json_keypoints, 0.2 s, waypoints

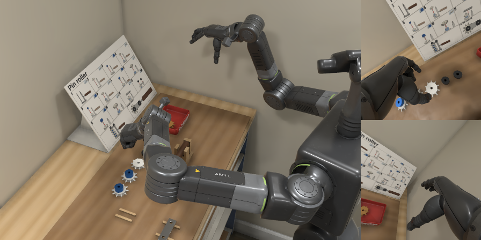R 598 -183 331, 38 -1 -92, 92 0 38, 96, tips 15 -12 123, 21 106 124, 4 106 125, -13 107 122, -28 104 102. L 615 180 106, 4 -15 -99, -96 -27 1, 42, tips 15 -7 124, 15 -86 125, 7 -43 74, -9 -40 66, -21 -39 60. Base. Camera -148 914 1100, 47 -61 -64, -78 -62 1
{"right": {"points": [551.5, -182.1, 441.4, 544.1, -182.9, 308.3, 651.2, -182.7, 352.9], "thumb": [15.0, -12.1, 123.1], "index": [21.1, 105.7, 124.2], "middle": [4.0, 106.3, 125.3], "ring": [-12.5, 106.7, 121.6], "little": [-28.1, 104.4, 102.2]}, "left": {"points": [610.7, 197.9, 224.6, 585.0, 171.1, 106.3, 645.0, 188.0, 105.9], "thumb": [15.3, -7.5, 124.2], "index": [14.8, -86.0, 125.3], "middle": [6.5, -43.5, 73.9], "ring": [-9.5, -40.0, 65.8], "little": [-21.1, -38.9, 59.5]}, "base": [0.0, 0.0, 0.000]}

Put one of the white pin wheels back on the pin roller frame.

{"right": {"points": [551.4, -182.0, 441.5, 544.0, -182.9, 308.4, 651.1, -182.5, 353.0], "thumb": [14.9, -12.0, 123.1], "index": [21.1, 105.6, 124.2], "ring": [-12.6, 106.7, 121.6]}, "left": {"points": [609.7, 198.6, 186.2, 585.0, 171.7, 67.8, 644.6, 188.6, 67.7], "thumb": [15.3, -7.8, 124.1], "index": [15.0, -86.0, 125.1], "middle": [6.6, -43.5, 74.0], "ring": [-9.5, -39.3, 65.8], "little": [-21.5, -38.8, 59.1]}, "base": [-0.1, 0.0, 0.000]}
